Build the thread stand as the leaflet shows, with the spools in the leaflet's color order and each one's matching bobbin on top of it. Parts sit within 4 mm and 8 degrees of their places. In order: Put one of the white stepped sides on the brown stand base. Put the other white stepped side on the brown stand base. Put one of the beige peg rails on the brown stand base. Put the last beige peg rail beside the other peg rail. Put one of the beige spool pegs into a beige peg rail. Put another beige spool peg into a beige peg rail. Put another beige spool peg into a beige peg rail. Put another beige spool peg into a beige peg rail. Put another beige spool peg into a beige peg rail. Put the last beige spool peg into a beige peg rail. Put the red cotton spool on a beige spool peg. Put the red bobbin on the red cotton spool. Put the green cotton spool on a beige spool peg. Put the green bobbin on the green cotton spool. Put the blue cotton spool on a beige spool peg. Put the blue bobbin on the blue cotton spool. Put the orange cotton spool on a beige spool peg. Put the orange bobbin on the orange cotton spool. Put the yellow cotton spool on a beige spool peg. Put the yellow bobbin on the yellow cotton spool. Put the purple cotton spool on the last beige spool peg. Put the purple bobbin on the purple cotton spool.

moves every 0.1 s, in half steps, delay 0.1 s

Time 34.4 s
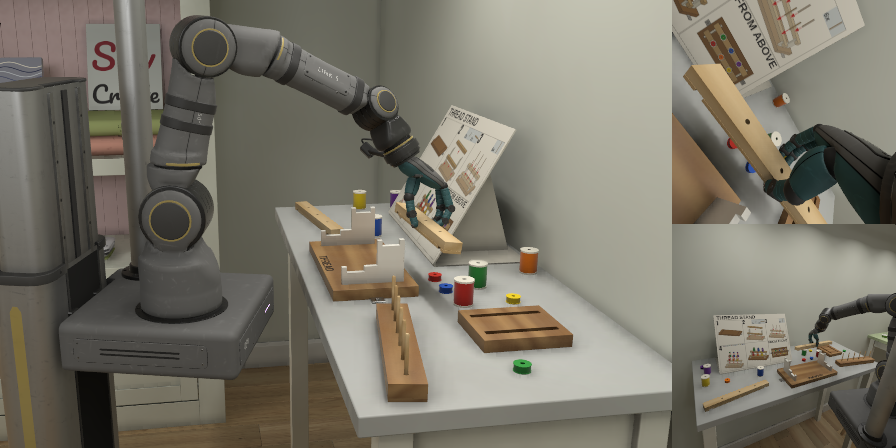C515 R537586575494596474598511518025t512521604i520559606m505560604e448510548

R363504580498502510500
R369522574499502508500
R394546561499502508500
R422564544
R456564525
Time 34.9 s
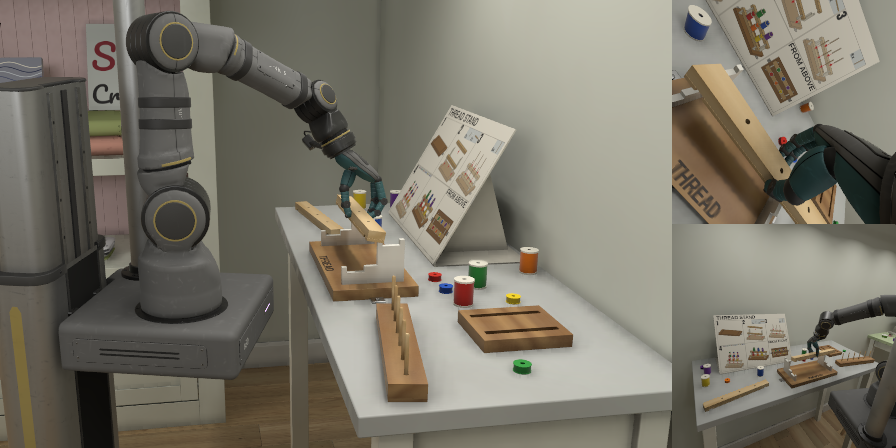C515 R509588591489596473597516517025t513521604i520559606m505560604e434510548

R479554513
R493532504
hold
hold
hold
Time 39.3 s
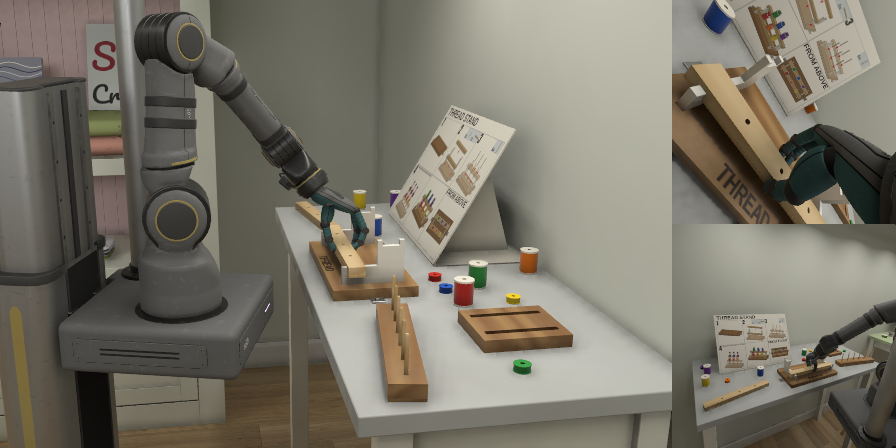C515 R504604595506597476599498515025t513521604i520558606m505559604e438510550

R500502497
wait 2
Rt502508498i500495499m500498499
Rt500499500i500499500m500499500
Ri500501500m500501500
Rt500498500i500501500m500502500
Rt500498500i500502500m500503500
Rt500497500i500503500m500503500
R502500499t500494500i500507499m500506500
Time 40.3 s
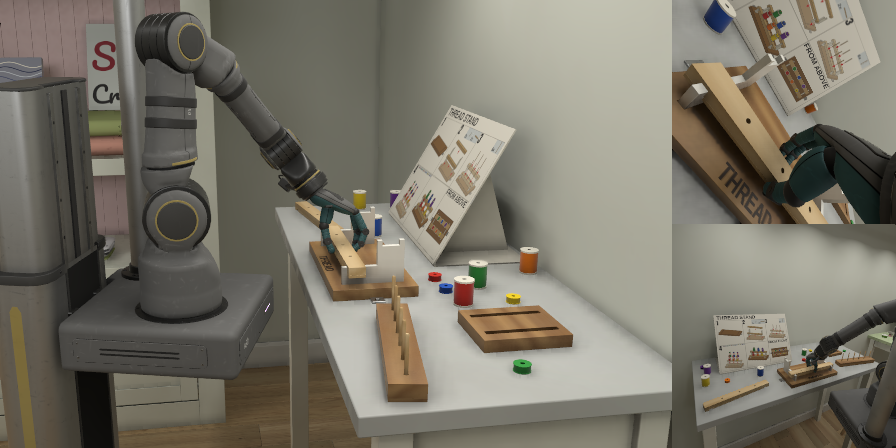C515 R504604595506597477599498515031t512518604i520561606m505562604e438510550

Rm500504501
Ri500503500m500502501
hold
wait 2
R502486499
R502472499t501498500i500501500m500501500
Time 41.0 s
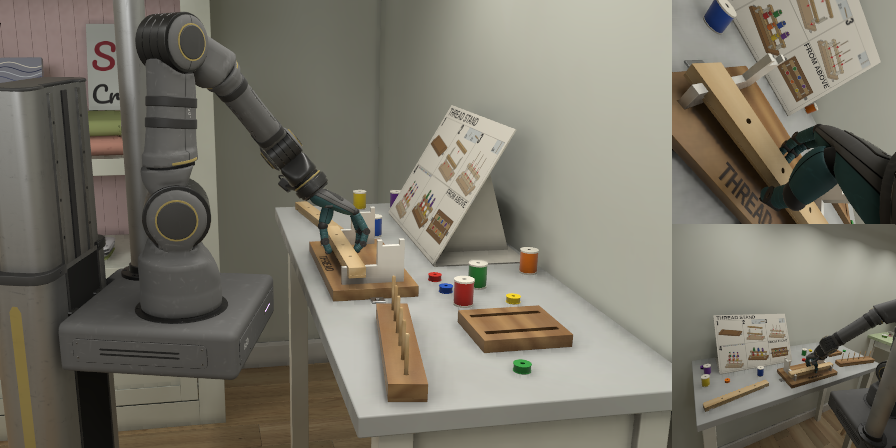C515 R504604595506597477599498515041t512513604i520566606m505566605e438510550

R502454499
R500442497
R500434497m500501500
R500434497
R502444499
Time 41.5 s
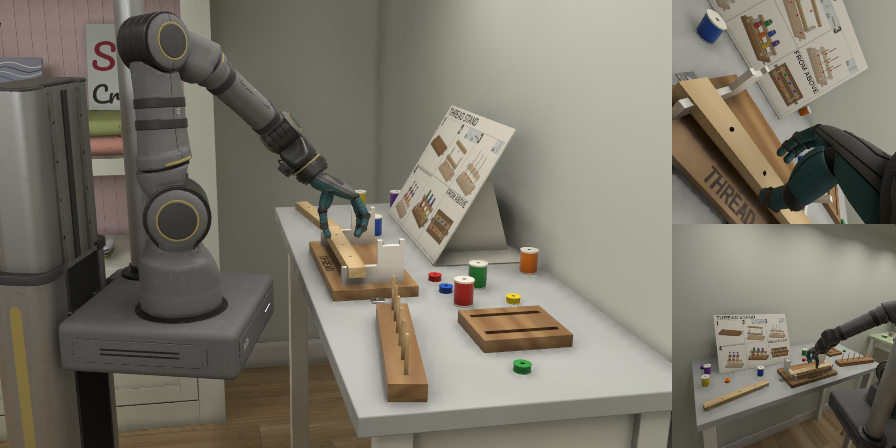C515 R504595595506597477599497515043t513511604i520567606m505567605e431510548

R502460499
R502478499500500500500
R502490499
hold
hold
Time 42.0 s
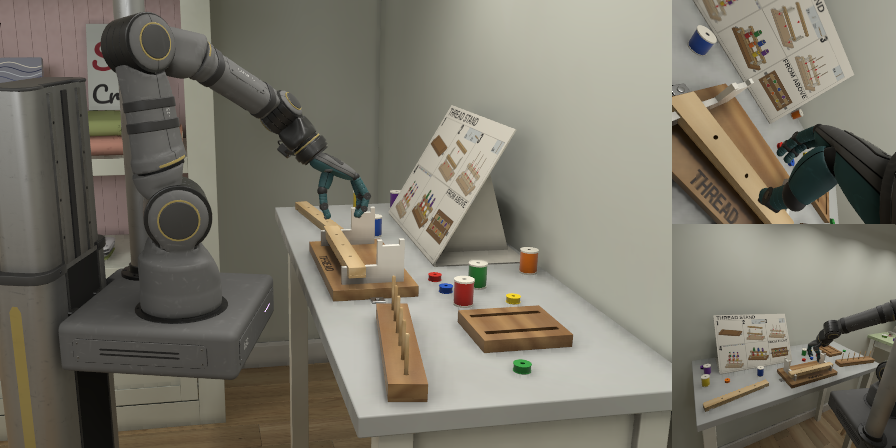C515 R503587595506597477599497515044t513511604i520567606m505568605e426511546

hold
R501498502
R502496511503498500500
R505490533508496503500
R510484560514494507500
R512480587519492510500e563494512
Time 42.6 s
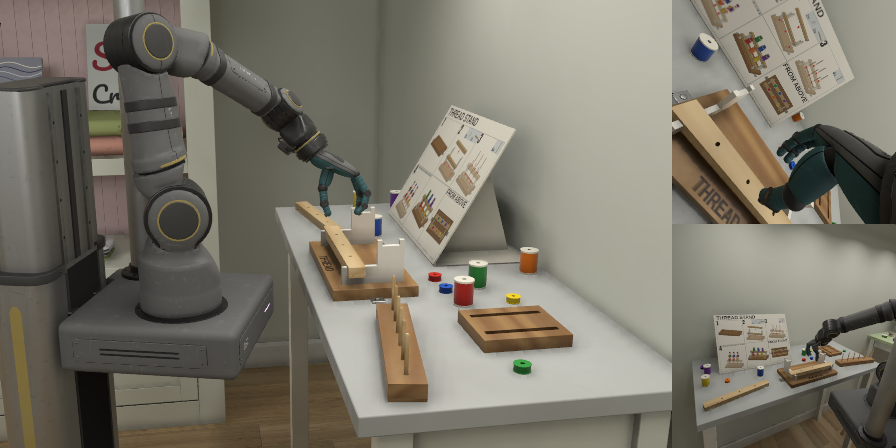C515 R504586598506598479599498516044t513511604i520567606m505568605e427510546

R516478610522492513500e584496520
R518482633524492516500
R519490647524492516500
R516502658523494517500e595524576
R511516665519494516500e584538597
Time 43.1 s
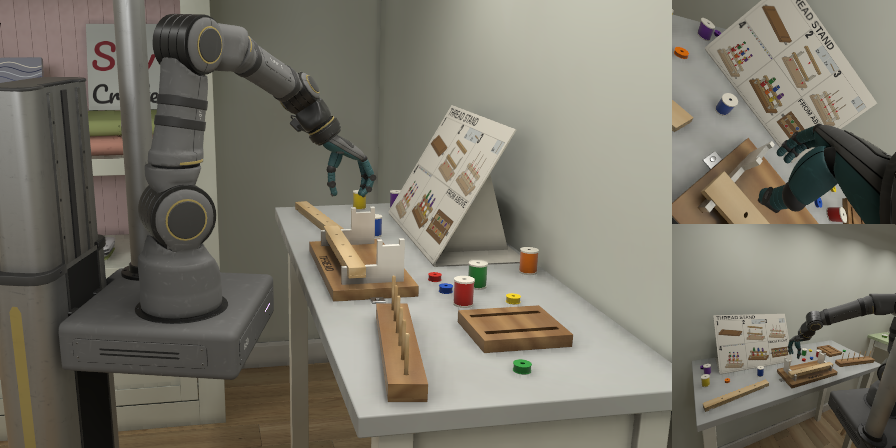C515 R507583625496600494597505522044t513511604i520567606m505568605e444510552

R502532670513496512500e568552615
R492548668508496506500e549566627
R477560663506496500500e525576629
R462568652503494495500e503582625
R448570638502492490500e482586616
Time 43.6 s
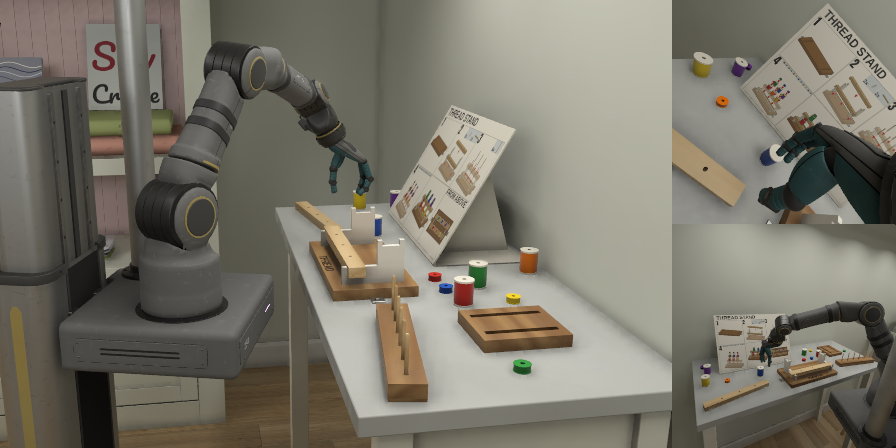C515 R505591660489599501596511525044t513511604i520567606m505568605e458521576

R439566622499490487500e469584601
R436560603501490486500e461580584
R437548583501490486500e459568565
R446536560501490489500e464554547
R460524540501492492500
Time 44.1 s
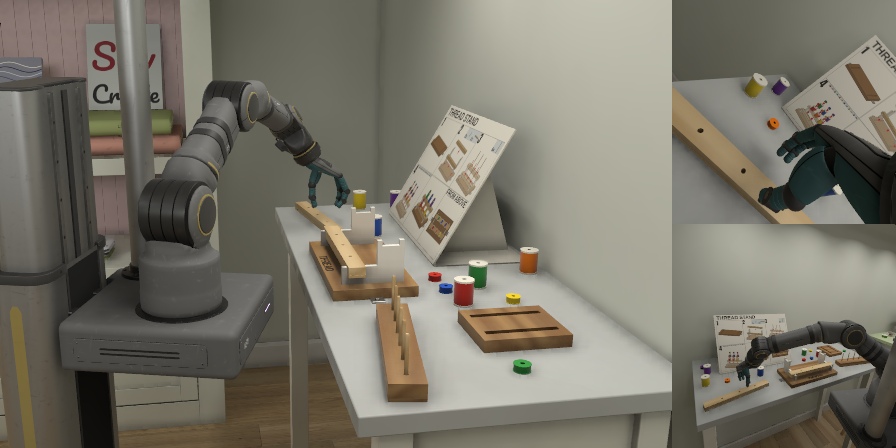C515 R494603682496600500595504531044t513511604i520567606m505568605e453539596

R480512520
R492504507
hold
hold
hold
R502512499t500504500i500496500m500496500
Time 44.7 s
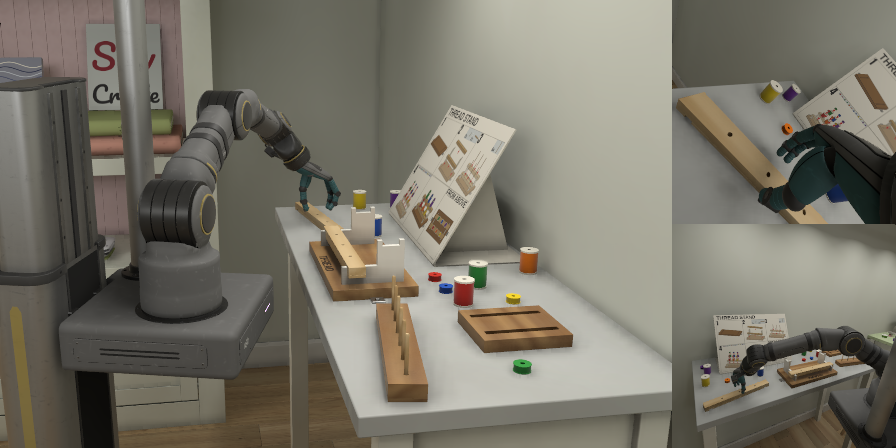C515 R489607687500600500594500534044t513511604i520567606m505568605e450543600

R502526499i500498500m500498500
R502534499t500509499i500495499m500496499
R502530499t499500500i500498500m500499500
R500520497t500505499i500496499m500496499
Rt500498500i500501500m500499500
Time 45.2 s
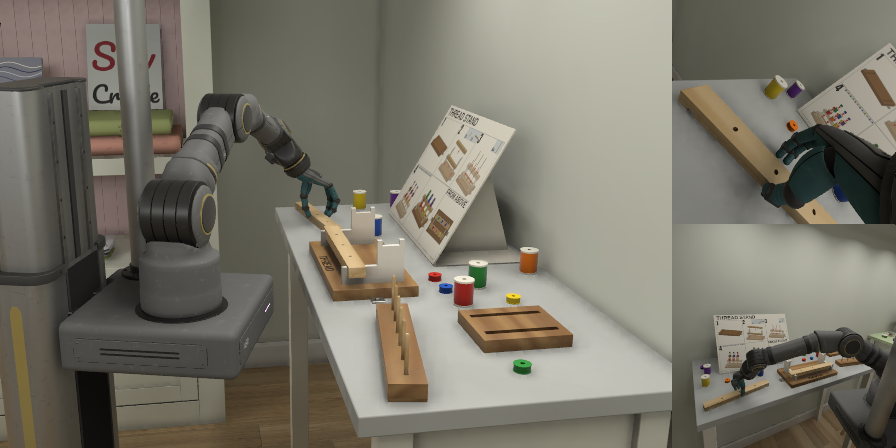C515 R489611687500600500594500534034t513517604i520563605m505564605e450545601

Ri500501500
Rt500501501i500498501m500498501
Rt500504500i500495500m500496500
Rt500504500
Rt500505500i500494500m500495500
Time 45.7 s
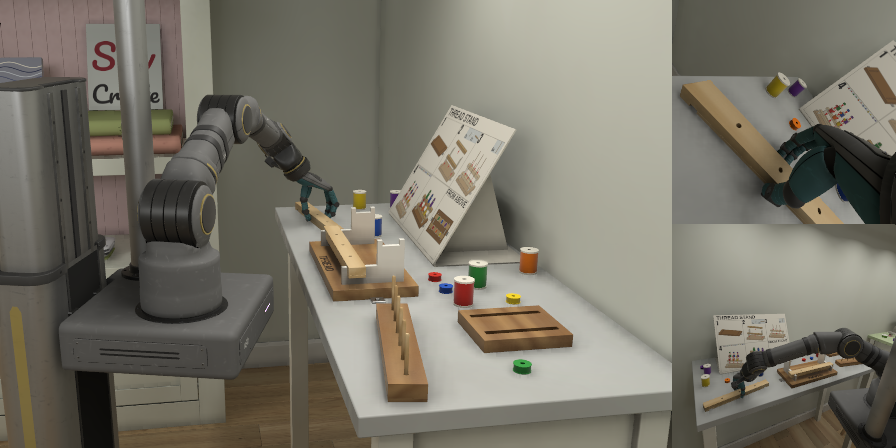C515 R489613687500600500594500534030t513518604i520560606m505561605e449545601

Rt500499500i500499500
Rt500502500i500498500m500499500
Rt500509498i499496499m500498499
Rt501516496i499493498m500495498
Rt501517496i499492498m500494498
Rt502517495i499491497m500492497
Rt501517496
hold
Ri499491498
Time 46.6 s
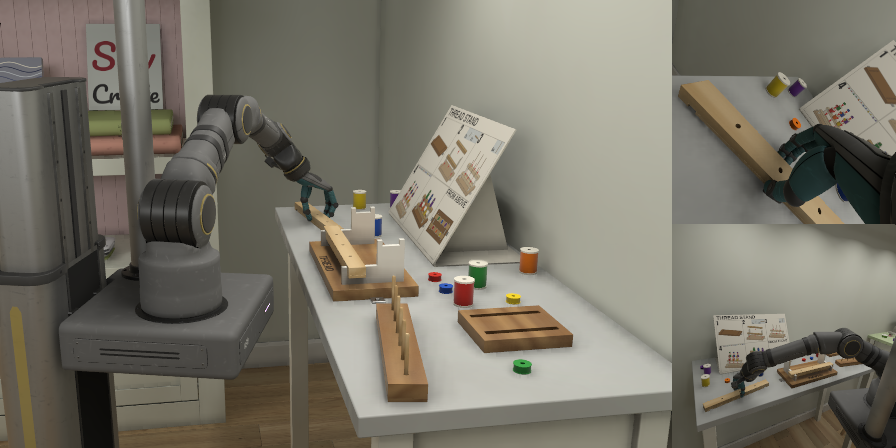C515 R489613687500600500594500534025t513520604i520558605m506558605e449545601

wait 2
R502476496
R503452492
R509414474501502502500
R518390450500504503500
R530382418500504506500
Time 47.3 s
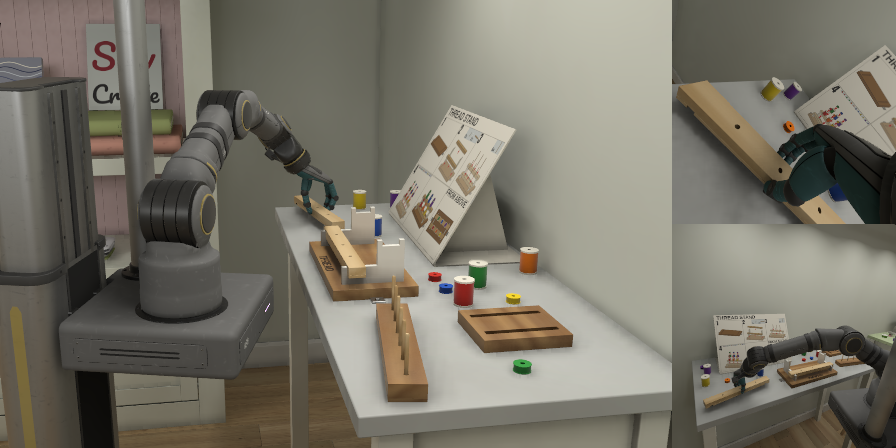C515 R489607686500600500594500534025t512520604i520558605m506558605e450542599

R536392392498506507500
R543412370497506508500
R547428356495508510500t503517496
R550446348495508510500
R552458343496508511500
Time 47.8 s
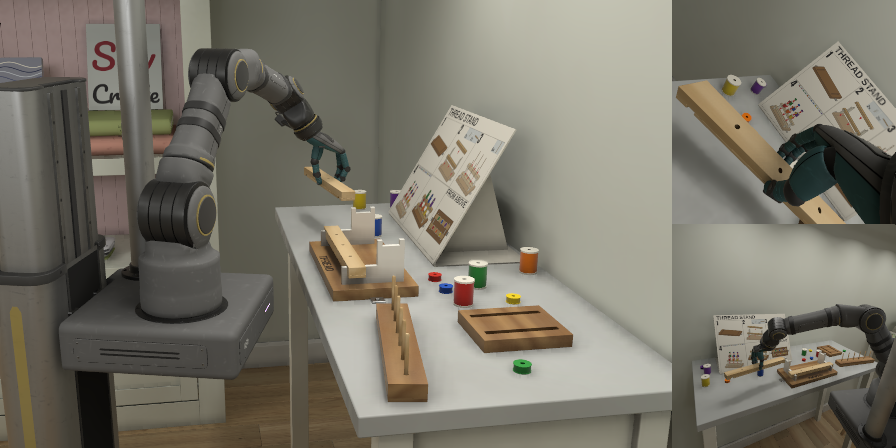C515 R496586665495600499595505530025t513520604i520558605m506558605e450522581

R552468341496508511500
R554476339496510511500
R554482339496510511500
R554488339495510512500
R552494341496508511500
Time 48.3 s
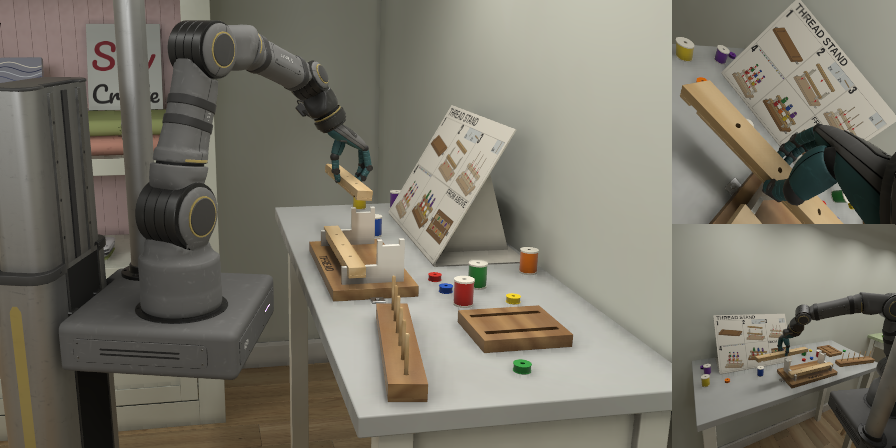C515 R507579632488599498596512524025t514520605i520558605m506558605e447512559

R551502345496508511500
R544518361497508508500
R536532386497506508500
R525542425
R514540458
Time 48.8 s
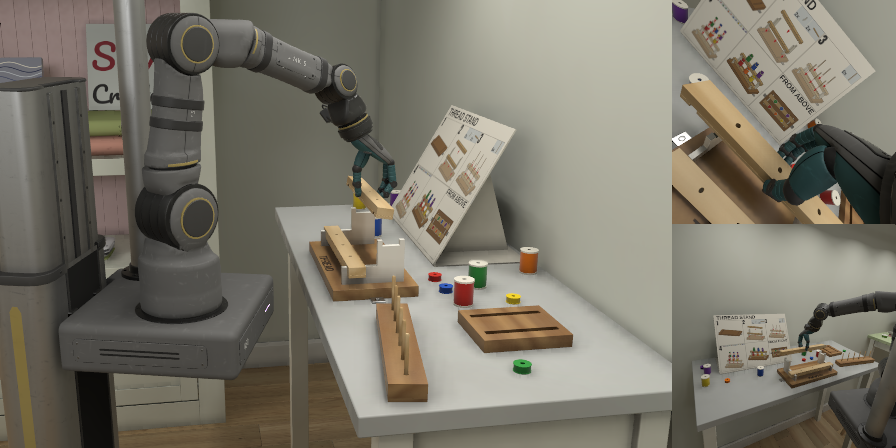C515 R516580604481598497596519519025t514520605i520558605m506558605e443510547

R505528485
hold
hold
hold
Rt501517495m499493498
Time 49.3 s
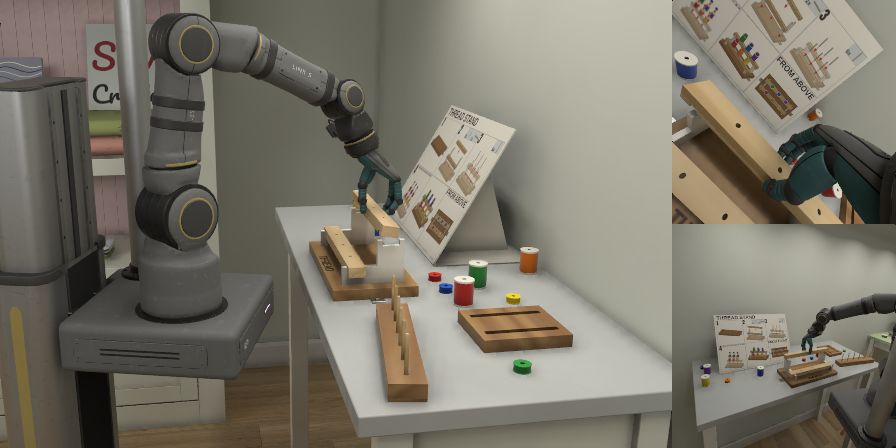C515 R518586597480598496596521518025t514520605i520558605m506558605e443510547

hold
hold
R502504499500500503500
R503508497501500504500
R503512497
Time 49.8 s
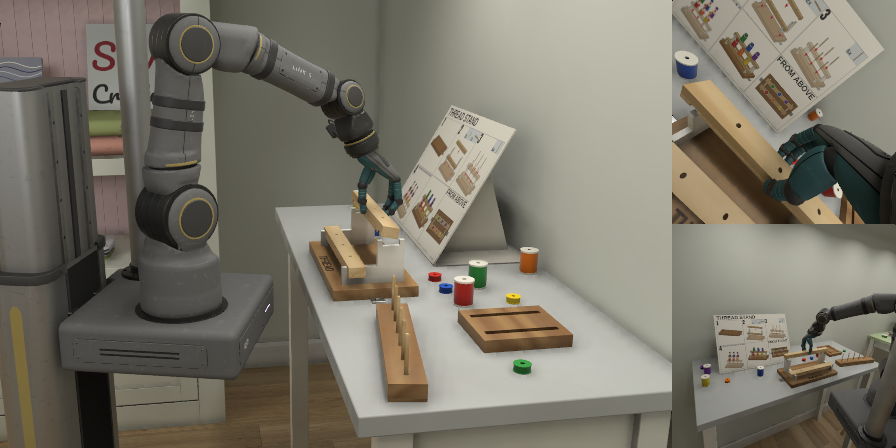C515 R518587597479598496596522518025t513521605i520558605m505558605e443510547

R503512497
R500510497
hold
hold
hold
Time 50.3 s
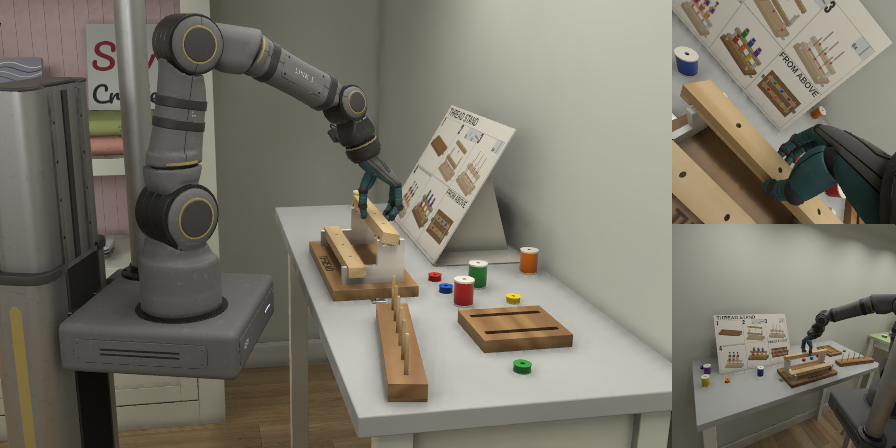C515 R518589597478597496596523518025t513521605i520558605m505558605e444510548

hold
R500500500500498500500
hold
R500506500499498498500
R502508499
R500508497
hold
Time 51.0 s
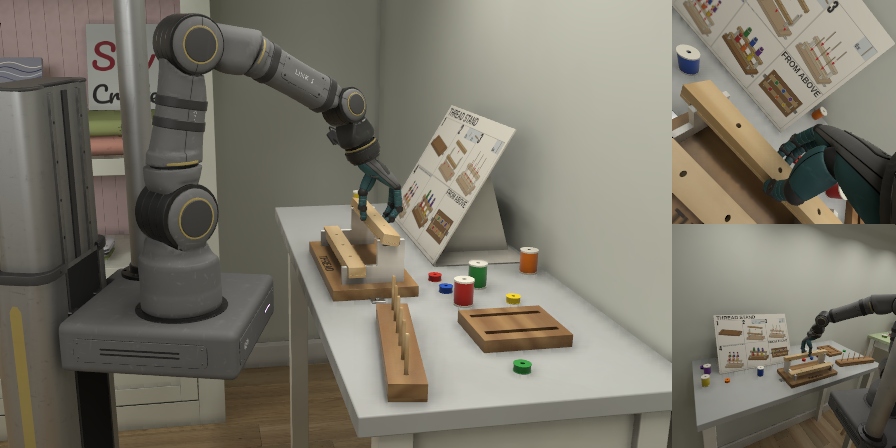C515 R518590597478598495596522519025t513521605i520558606m505558605e444510549

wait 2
R502500499
hold
R503502497
R504502499502500499500t500516496
R507502499502500496500
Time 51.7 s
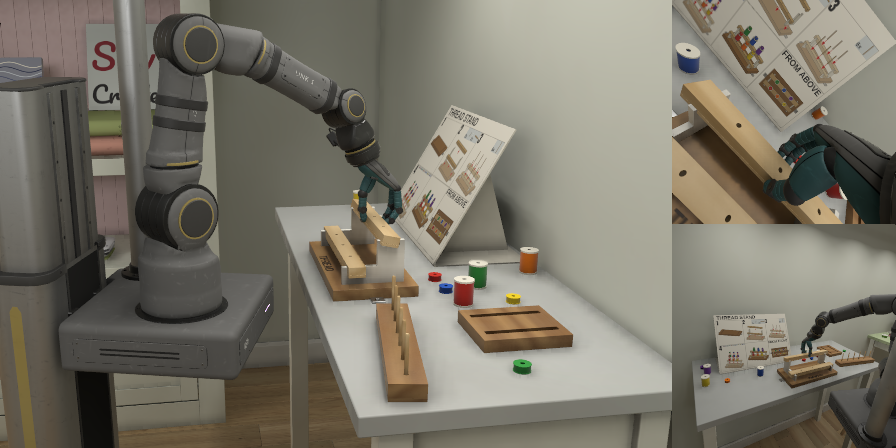C515 R518591597478598495596522519025t513521605i520558605m505558605e445510549

R507502499502500493500
R506502498501500489500
R503502497503500485500
R500502497503500482500
R499504498504500480500
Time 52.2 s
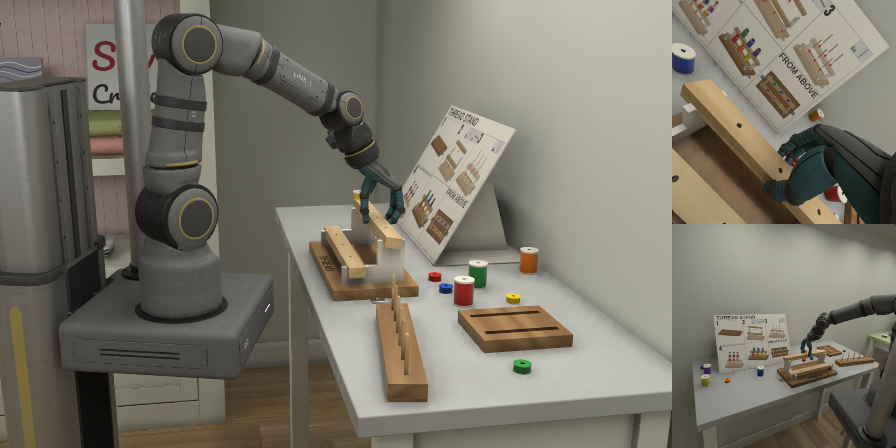C515 R519591597483598496597517519025t512520605i520558605m505558605e444510548

R496504498504500480500
R495506497504500480500
R495506497
R496508498
hold
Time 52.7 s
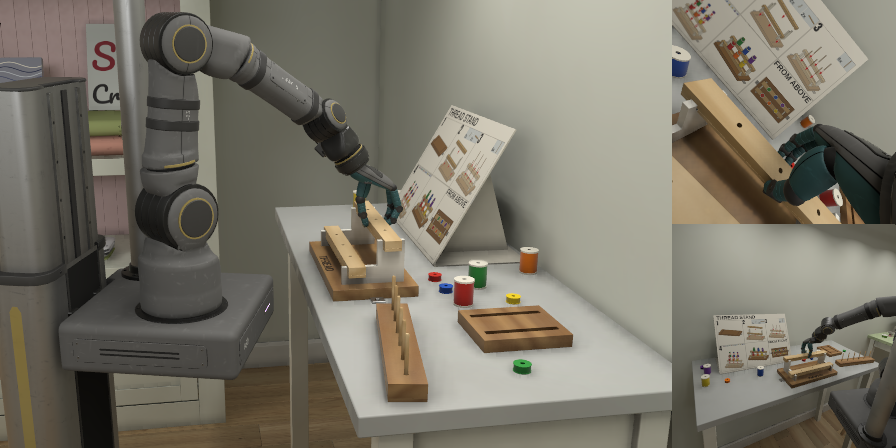C515 R519592597498600499598502519025t513520605i520558605m505558605e440510545

hold
hold
R500498497
R502492499
R500492500498498501500
R500492500
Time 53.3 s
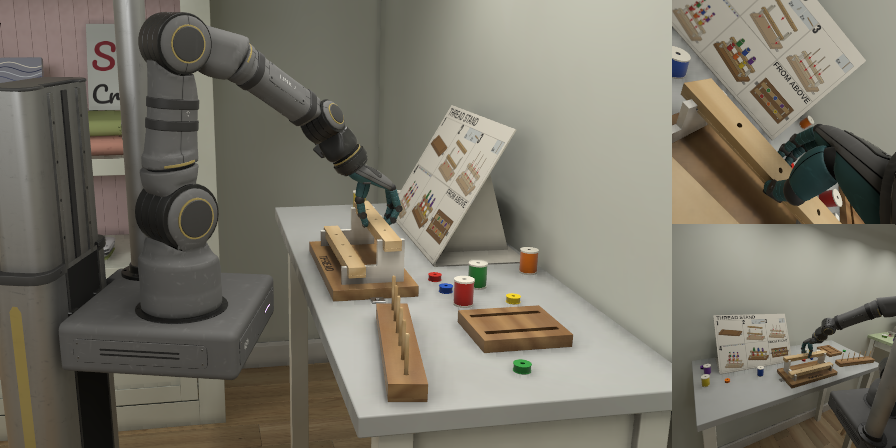C515 R519592597499600499598501519025t513520605i520558605m505558605e440510545

hold
hold
hold
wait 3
R502500499
R502504499
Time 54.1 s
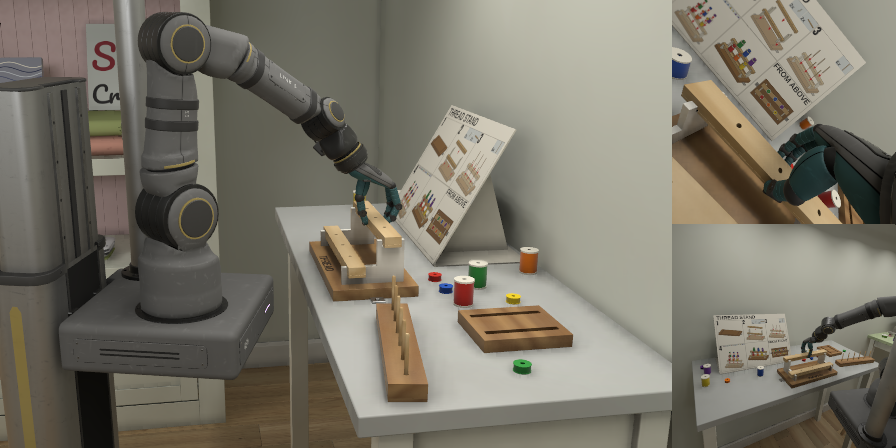C515 R519591597498600499598502519025t513520605i520558605m505558605e440510545

R502506499
R500508497
R500508497t501517495
hold
R500506497498500501500
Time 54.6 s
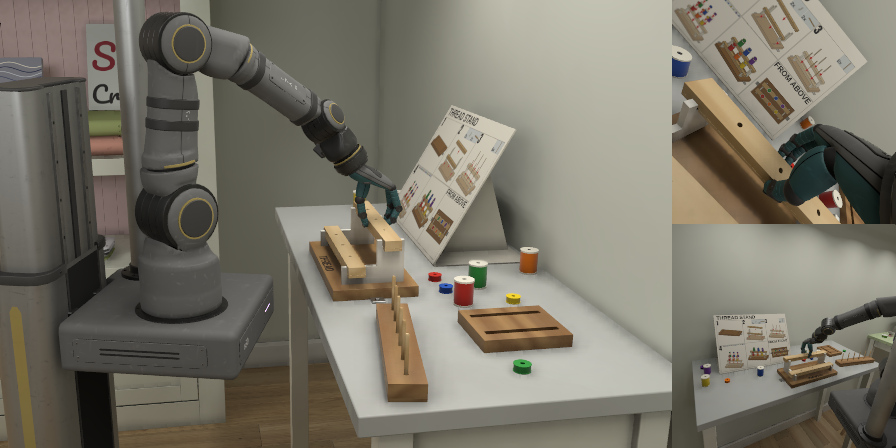C515 R519592597499600499598501520025t513520605i520558605m505558605e440510545

hold
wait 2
R502498499
R502492499498500501500
hold
hold
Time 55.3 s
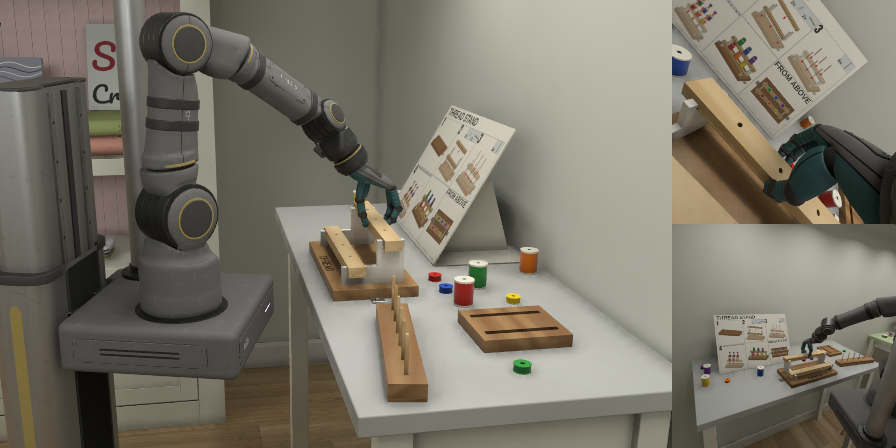C515 R519592597498600498598502519025t513520604i520558605m505558605e441510545

hold
hold
hold
R500496500497500497500
R500496500496500495500
hold
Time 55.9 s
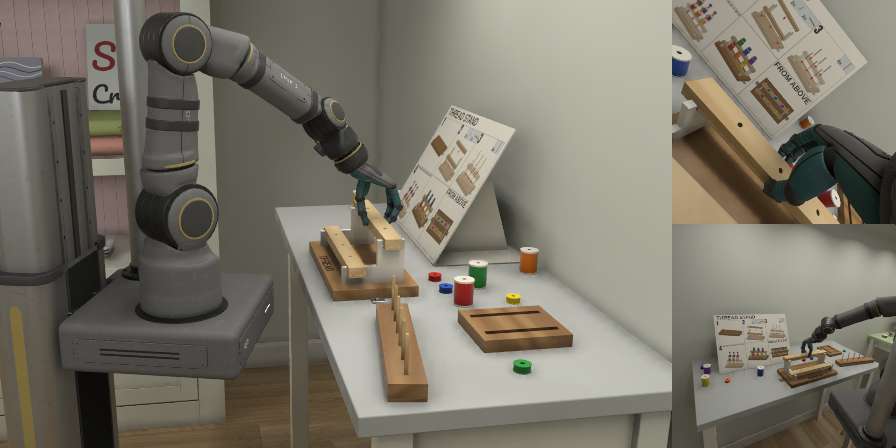C515 R519591597498600498598502519025t513520604i520558605m505558605e440510545

R500500500
R500504500
R500506500
R502508499
R500508497
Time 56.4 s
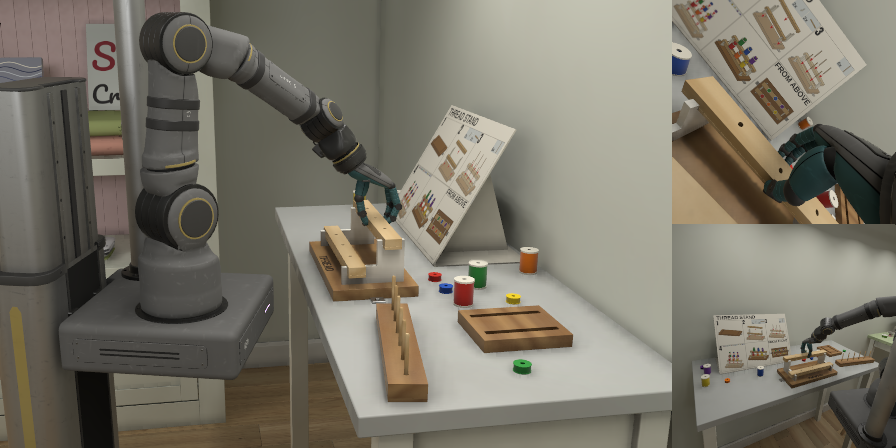C515 R519591597500600496598501519025t513520604i520558605m505558605e441510546

R500506497
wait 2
R502502499t501513497i499493498m500494498
Rt500504499i500498499m500498499
Rt500499500i500501500m500501500
Rt500499500i500501500
Rt500498500i500502500m500502500
Rt500498500i500502500m500503500
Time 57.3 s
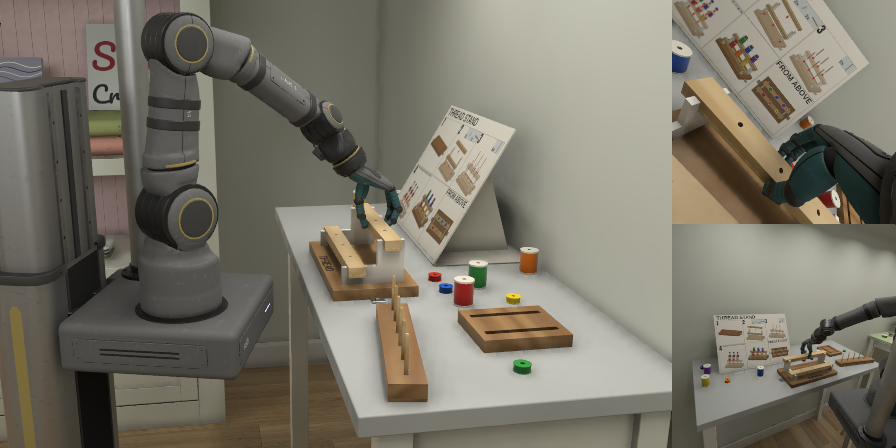C515 R519593597500600496598501519028t513519605i520559605m505559605e441510546

Rt500495500i500506500m500506500
Rt500494500i500506500m500506500
Rt500496500m500504500
hold
hold
hold
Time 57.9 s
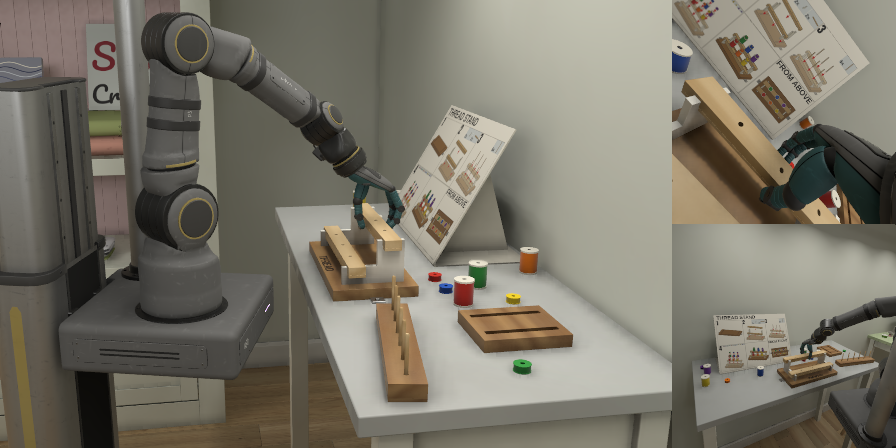C515 R519593597500600496598501519041t512513605i520566605m505566605e441510546

R500484497
R500468497
R500458497
R502462499
R502474499
hold
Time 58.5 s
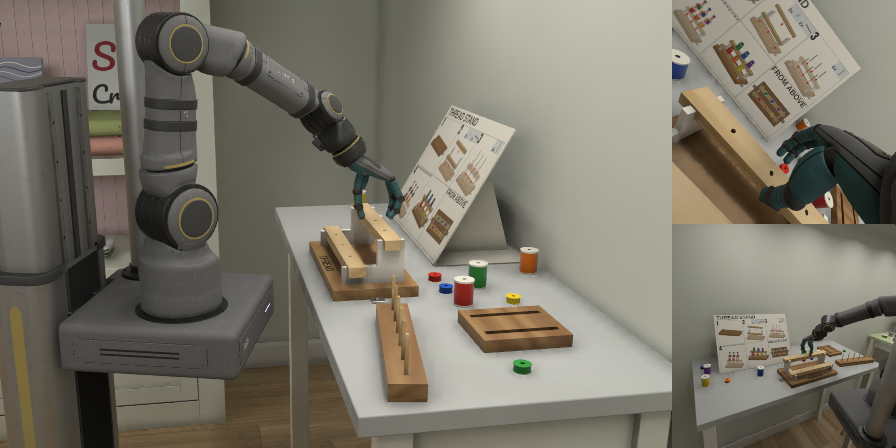C515 R519587597500600496598501519041t512513605i520566605m505566605e439510544

hold
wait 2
Rt500499500i499501500m500499500
Rt500494501i498507501m499492497
Rt500486501i496515501m499478483
Rt500481499i495518499m500473467
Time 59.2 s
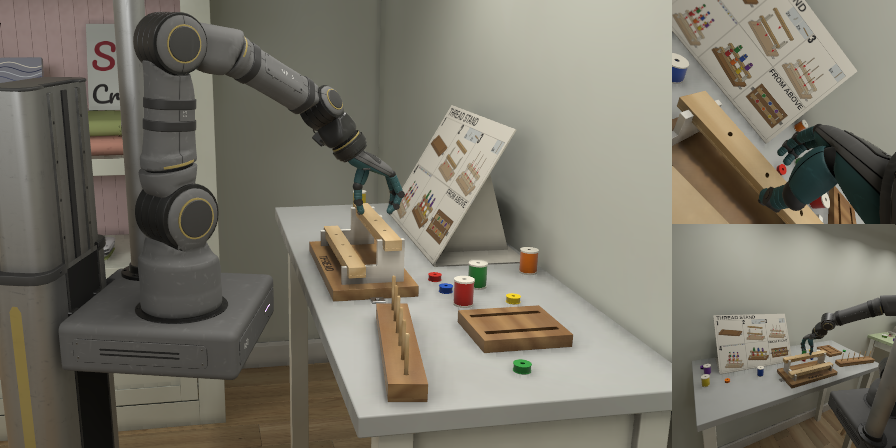C515 R519586597500600496598501519044t512509605i519571606m505561603e439510544

Rt501483498i495515497m501481464
Rm501492475
Rt500495499m500499490
Rm500499496
hold
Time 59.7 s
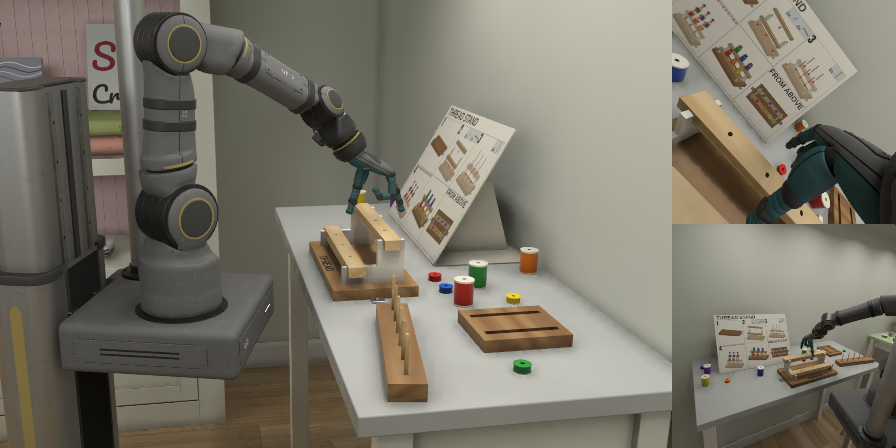C515 R519586597500600496598501519060t513490603i513589604m505537564e439510544

hold
Rm500500499
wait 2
R501484492t500507501i499492501
R503470479t500511498i499485493
R505464445500496500500t500514492i500483488
R508472408501492502500t500512488i500488488e466504442
R509486379503490500500t500510488i501491493
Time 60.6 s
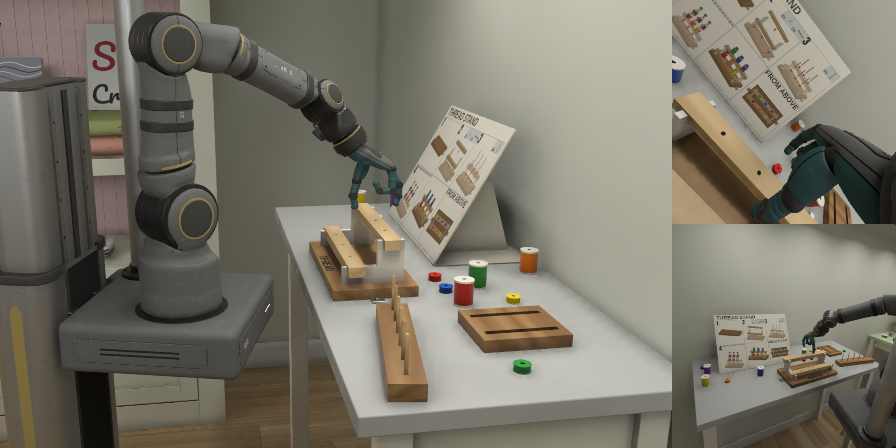C515 R519582594500600496598501520041t513501602i513573598m505537562e437510541

R510502362503488500500t501511493i501490498
R510512356503488500500t501511497i501490500
R510516353501488502500t501509499i501488500
R510518353501488502500t501510500i501495500e477526430
R510518353500486500500i501495500
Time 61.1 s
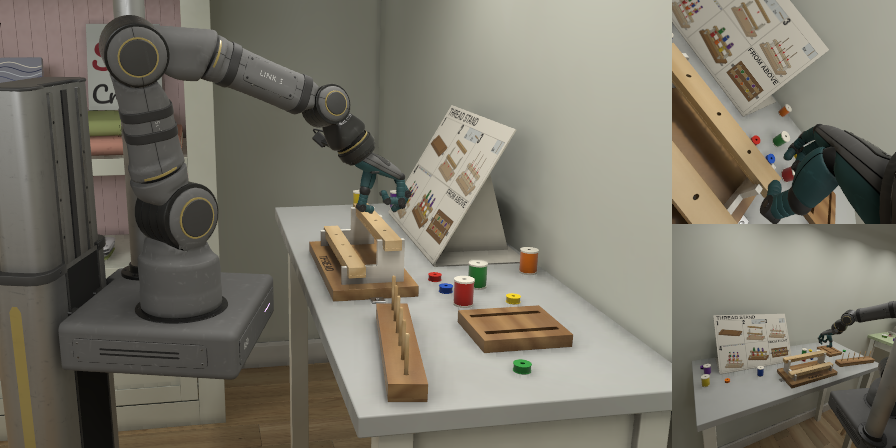C515 R521582567500600498596500528017t514517591i514558592m505536562e428512527

R510522356500486500500
R511528363500488500500t499497499i500497499
R508538384501490502500t500498499i501495498m500500499
R506544410501492502500t500501500i500499500m501500500
R504544441m500500501
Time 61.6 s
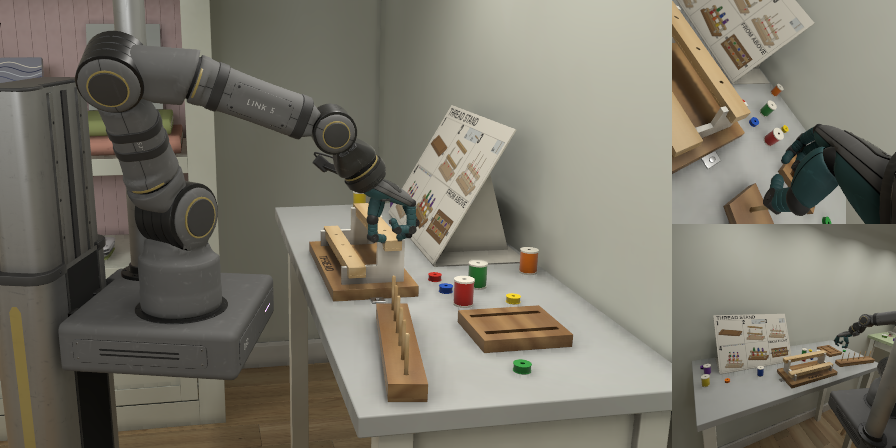C515 R523587538500600500593500537010t514522590i515552591m505536562e426519512

R504536468t500502500m500500501
R502524487t500503498i500497498m500500499
Rt500502500i500501500m500501500
hold
Rm500500501
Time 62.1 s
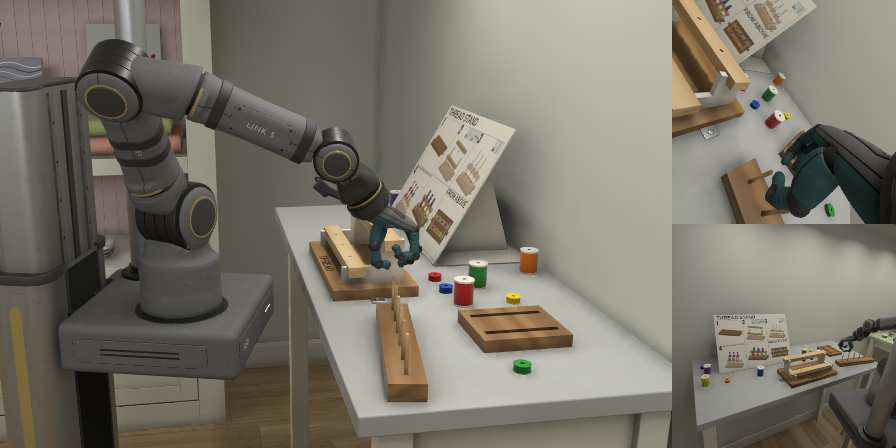C515 R524594530500600500592500539005t514526590i515551591m505536562e428521508

hold
hold
R502514499
R502528499
R502536499
R500534500
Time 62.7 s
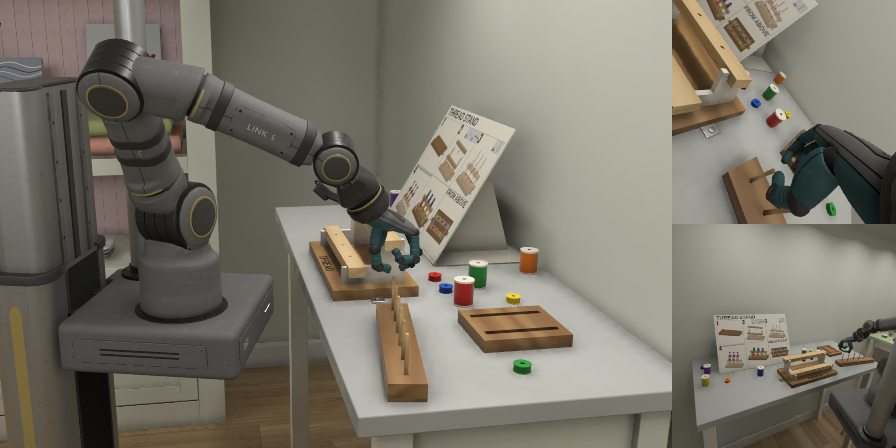C515 R524596530500600500592500539006t514526591i515553592m505537563e428521508

R500522500
hold
hold
Rt500503500i500497500
Rt500505500i500495500
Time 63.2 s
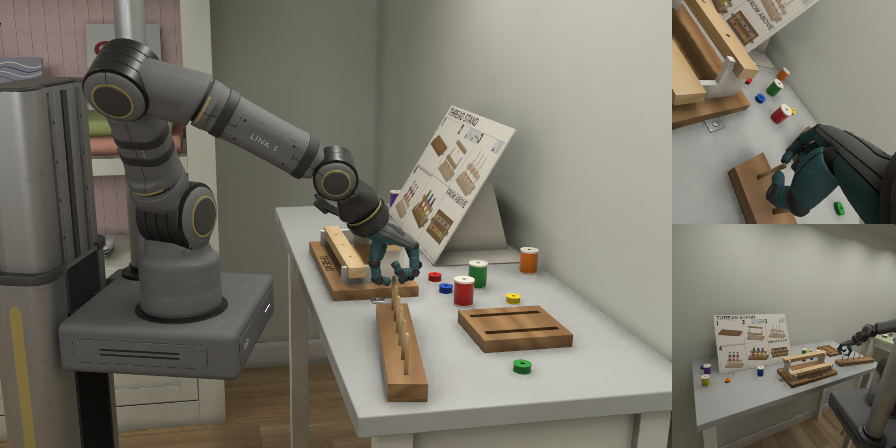C515 R524600530500600500592500539006t514526591i515553592m505537563e430521508

Ri500495500
Rt500504500i500495500
Ri501495500
Rt500503500i501495500
Rt500500499i500499499m500500499
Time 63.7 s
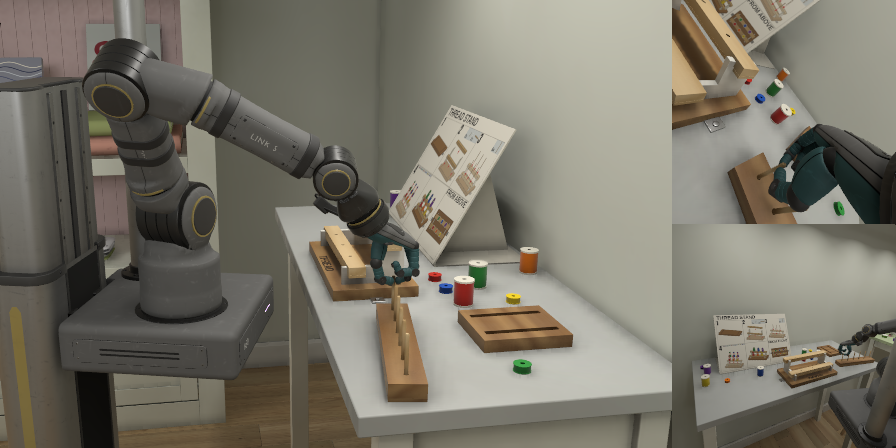C515 R524600530500600500592500539000t514531591i516546592m505536563e430521508

Rm500500498
hold
Rt501503499i501497499m500500498
Rm500500498
hold
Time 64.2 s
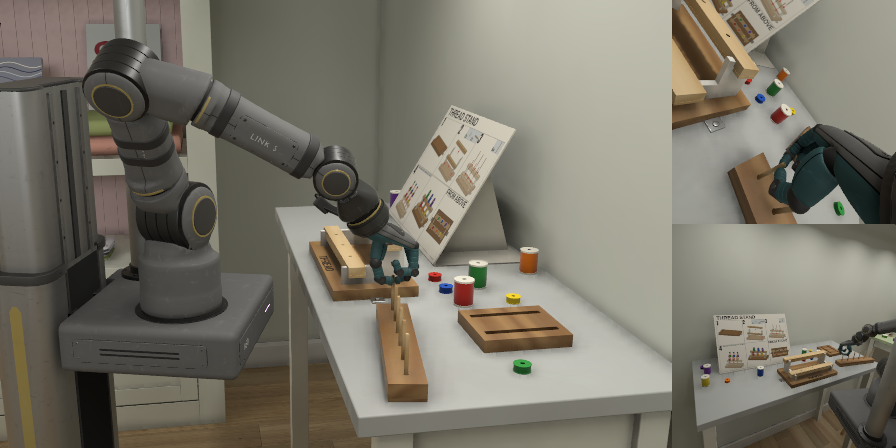C515 R524600530500600500592500539000t514531590i516546592m506537561e430521508

Rt500501499
hold
hold
Rt500501500
hold
hold
R501500502
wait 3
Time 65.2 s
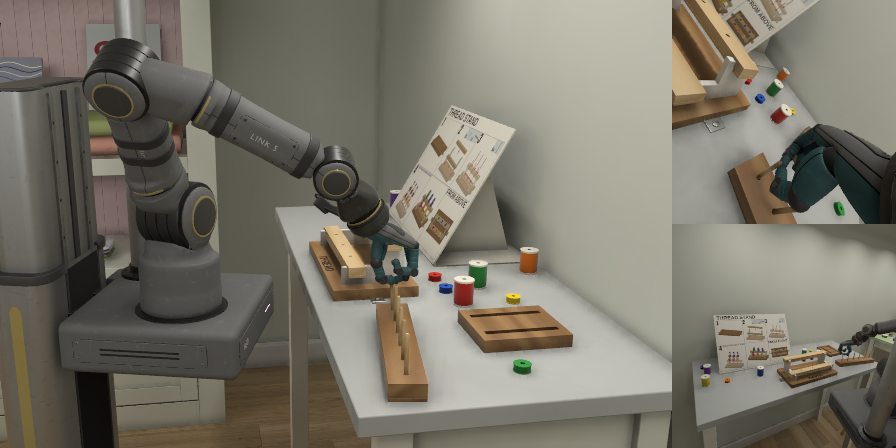C515 R524600530500600500592500539000t514533590i516543591m506537559e430521508

Rt500497500i499504500m500500501
Rt501494500i499508500m500500503
Rt501493501i499509501
Rt500495500
Ri499503500
hold
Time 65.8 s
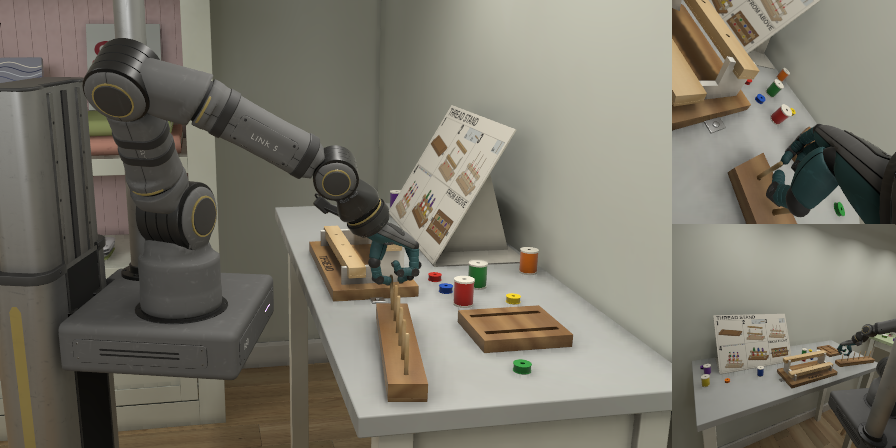C515 R524600530500600500592500539004t515527590i515551592m506536562e430521508

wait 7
R498500501
R497500505
R497500508
R497502508
R497502505500498500500
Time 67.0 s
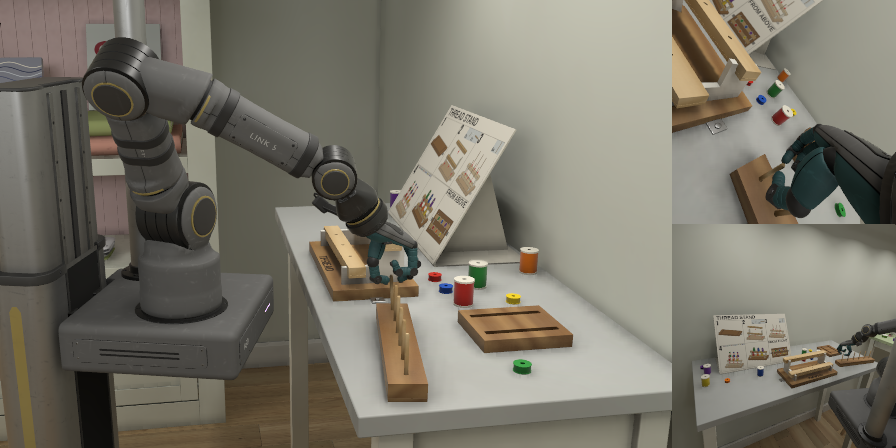C515 R523600531500600500592500539006t514526590i515553591m506537562e430520509

R500500503
hold
Rt500503500i500498500
Rt500505500i500495500
hold
